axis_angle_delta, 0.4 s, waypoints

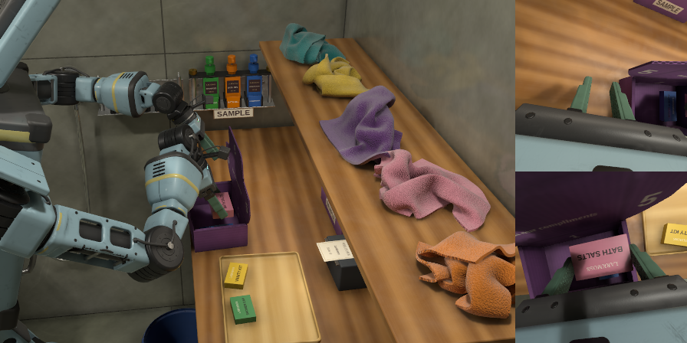R 544 -1 106, 44 -11 -89, -24 -97 0, 84. L 628 234 115, 51 -32 -80, -36 -92 14, 30. Base. Camera 76 -1160 937, 38 77 -51, 90 -44 1

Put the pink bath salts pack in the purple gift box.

right position: 1.7 8.9 -0.4; rotation: 0.25 -0.08 0.97 0.5; gripper: 8.1
left position: 0.0 0.0 0.0; gripper: 2.9
